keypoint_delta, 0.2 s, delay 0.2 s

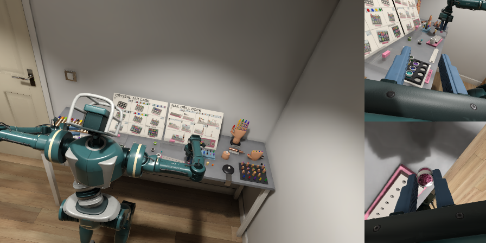R 255 1295 1174, 0 100 0, 64 0 -77, 24. L -506 1182 1228, 99 0 16, 16 -1 -99, 44. Base. Camera 1369, 10 63 77, 99 -16 0

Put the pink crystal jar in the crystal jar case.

R405487517514500482484500518 L500500500 B500500500
